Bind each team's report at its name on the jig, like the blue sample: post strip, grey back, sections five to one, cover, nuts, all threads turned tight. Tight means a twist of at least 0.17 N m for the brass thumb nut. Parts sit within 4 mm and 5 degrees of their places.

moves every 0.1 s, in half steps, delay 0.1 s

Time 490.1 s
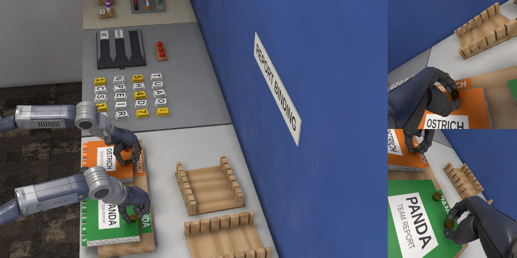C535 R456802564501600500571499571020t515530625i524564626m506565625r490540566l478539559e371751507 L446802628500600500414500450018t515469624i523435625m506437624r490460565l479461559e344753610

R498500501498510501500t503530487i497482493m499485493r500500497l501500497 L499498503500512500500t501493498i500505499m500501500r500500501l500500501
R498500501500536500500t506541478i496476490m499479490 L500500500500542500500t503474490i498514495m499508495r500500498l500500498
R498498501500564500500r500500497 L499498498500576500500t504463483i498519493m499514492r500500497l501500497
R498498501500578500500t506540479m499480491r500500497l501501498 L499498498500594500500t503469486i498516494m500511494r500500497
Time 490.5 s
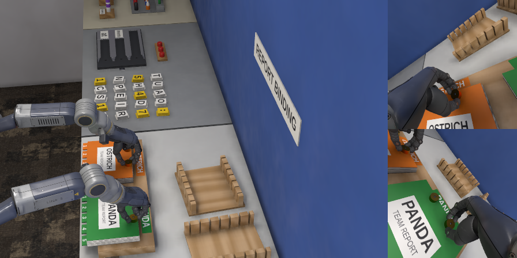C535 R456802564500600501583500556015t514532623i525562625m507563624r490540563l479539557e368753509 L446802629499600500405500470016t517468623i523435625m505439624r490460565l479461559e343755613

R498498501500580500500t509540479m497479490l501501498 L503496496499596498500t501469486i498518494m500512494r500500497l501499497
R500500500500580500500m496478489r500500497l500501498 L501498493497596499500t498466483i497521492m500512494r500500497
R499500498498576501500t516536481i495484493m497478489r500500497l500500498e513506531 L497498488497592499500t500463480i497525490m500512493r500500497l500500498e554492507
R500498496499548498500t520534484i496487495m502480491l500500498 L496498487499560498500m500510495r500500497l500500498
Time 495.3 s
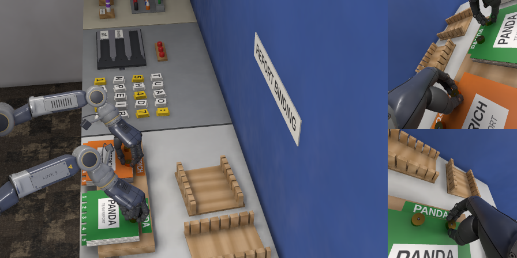C535 R456802565501600501597499478015t509532624i524559625m507566627r490541559l479540553e363760527 L447802629500600500412500547012t527465623i522436625m505440624r490460558l479459553e350758624

Rt514520493m498484493r500501498 L496498497t485468484i499520492m500513493
Rt513522493i498491497m497482492l500501499 Lt485469485i498519493r500499499l500499499
Rt512527489i497488496m497479490r499501499 Lt484470485
R497500495t510524491i498490496m498483492 Lt490476490i497513496m501510496
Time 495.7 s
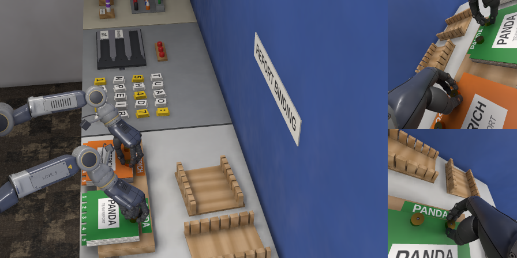C535 R456802564501600500597499478017t512531624i524560625m507566627r490542556l478541551e363760527 L446802628500600500412500547012t524465624i525437625m504439624r490459557l478458551e350758625

R498500496498500501500t504508498i499497499m500494498r500500501 L499498498500498500500t496491498i499504499m501504499
R499500498499496503500t500499500i500501500m501501500r501500500l500499500 L499498498500496500500t505499500i499499500m500499500r500501500l500501500
R499500498501488502500t500498500i500503500m501502500 L499498498500490500500t505501499i500498500m500498500
R499500498500478500500t501497500i500504500m500504500 L498498496500478500500t503501499i500497500m500497500
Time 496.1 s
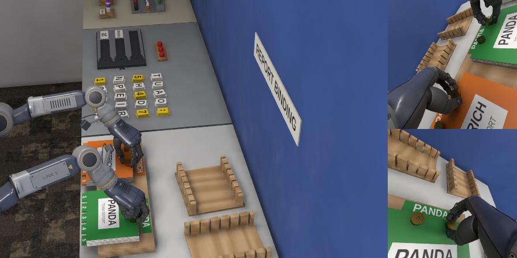C535 R456802564500600500598500480019t512530624i525562625m508566627r490542557l478541551e364760526 L446802629500600500410500544017t522468625i525435626m504438625r490459557l478458551e350758624

R497500499500454500500t501496500i500504500m500505500e489498481 L498498496500452500500t502502499i500496500m500496500
R497498499500430500500t501495500i500506500m499503499r499500503l501500502 L499496498500430500500t496507500m501493500r500501502l500500503e470498479
R498496496499420498500t502494500i499504500m499501499r499499504l501499505 L498496501500420500500t493506501i499499500r500499505l501501503
R499496498501418497500t502497500m499499499r499499507e528470431 L496498502500418500500t492504501m502497501r500500505l501502506
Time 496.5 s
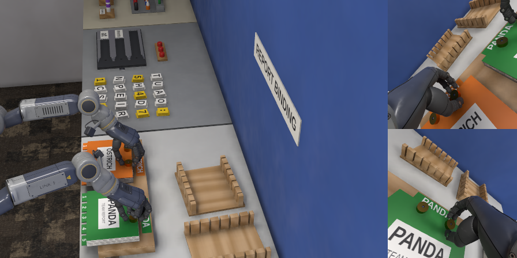C535 R456802564500600500599500512027t513527624i525566625m508571627r491542557l478540552e362760522 L446802628500600500401500514023t524471624i525431626m504434625r491460557l478459552e345759623

R499498498502418499500t501500500m499499499l500499502 L497498504500418500500r500500503
R499498498500424500500r500499505l500500502 L498498501502424499500t497500500m501501500r499499504l500500503
R498496501500452500500r500500502 L498498501502452499500l500500502
Rr500500502 Lr500499503l500500502
